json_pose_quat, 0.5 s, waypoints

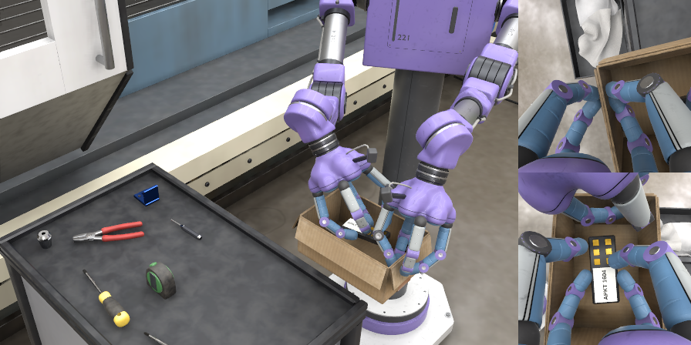R 800 -86 1077, 31 54 -79, 34 -83 -44, 54, tips 0 -45 179, 20 0 171, 8 29 174, -29 -9 175. L 885 -6 1061, 43 -17 -89, -2 -98 18, 13, tips 0 14 174, 13 -9 175, 2 -18 173, -12 7 174. Camera 1859 -54 1950, -79 -20 -58, -24 97 -1
{"right": {"position": [0.800, -0.086, 1.077], "rotation": [0.259, -0.937, -0.126, -0.198], "gripper": 0.054, "thumb": [0.000, -0.045, 0.179], "index": [0.020, 0.000, 0.171], "middle": [0.008, 0.029, 0.174], "ring": [-0.029, -0.009, 0.175]}, "left": {"position": [0.885, -0.006, 1.061], "rotation": [0.091, 0.971, 0.009, 0.221], "gripper": 0.013, "thumb": [0.000, 0.014, 0.174], "index": [0.013, -0.009, 0.175], "middle": [0.002, -0.018, 0.173], "ring": [-0.012, 0.007, 0.174]}}

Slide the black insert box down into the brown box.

{"right": {"position": [0.810, -0.071, 1.021], "rotation": [0.260, -0.936, -0.125, -0.201], "gripper": 0.039, "middle": [0.000, 0.018, 0.169], "ring": [-0.018, 0.000, 0.169]}, "left": {"rotation": [0.092, 0.971, 0.009, 0.220], "gripper": 0.000, "thumb": [0.000, -0.005, 0.162], "index": [-0.019, 0.000, 0.150], "middle": [0.000, 0.006, 0.156], "ring": [0.018, 0.000, 0.151]}}
